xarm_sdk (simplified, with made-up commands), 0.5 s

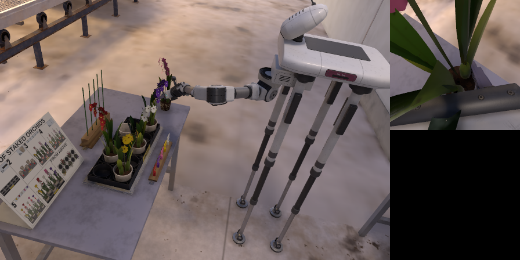R 838 -111 85, 60 -47 -64, -62 -78 0, 57. Base. Camera 445 1506 1107, 8 -79 -61, -97 -20 13
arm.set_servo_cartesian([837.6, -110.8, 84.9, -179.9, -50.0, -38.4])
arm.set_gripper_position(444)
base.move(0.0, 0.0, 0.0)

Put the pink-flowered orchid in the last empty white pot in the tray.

arm.set_servo_cartesian([838.5, -108.3, 113.0, -179.9, -50.0, -36.9])
arm.set_gripper_position(368)
base.move(0.0, 0.2, 0.0)
